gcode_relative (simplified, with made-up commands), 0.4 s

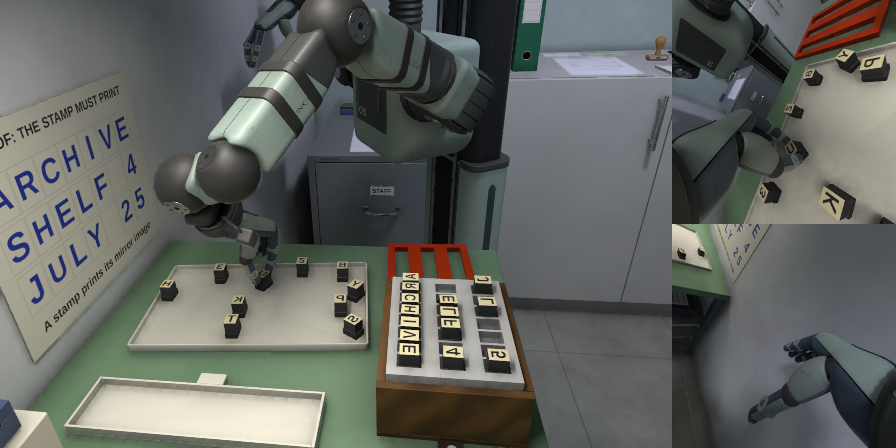R 282 -140 251, 0 0 -100, 100 0 0, 81, tips 13 -10 103, 18 89 104, 3 90 105, -11 90 102. L 445 296 29, 1 1 -100, 79 62 1, 6, tips 13 -26 104, 13 -53 105, 5 -36 60, -9 -34 54. Base. Camera 547 906 425, -30 -83 -47, -93 37 -5

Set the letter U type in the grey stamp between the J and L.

T2 G91 G1 X0.3 Y0.3 Z9.7 A0.0 B0.0 C0.0 S0.0
T2 M100 (thumb) 0.4 -1.7 -0.4
T2 M100 (middle) 0.1 -0.1 -3.2
T2 M100 (ring) 0.0 -0.1 -2.6
